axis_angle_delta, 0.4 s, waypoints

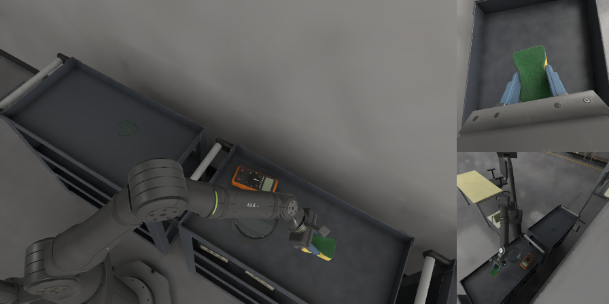R 748 -79 108, 56 -39 -73, -57 -82 0, 49. Camera 349 -269 1102, 18 49 -85, 97 -25 6

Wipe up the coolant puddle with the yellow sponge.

position: -4.5 5.7 2.4; rotation: -0.01 -0.03 1.00 4.9; gripper: 4.8
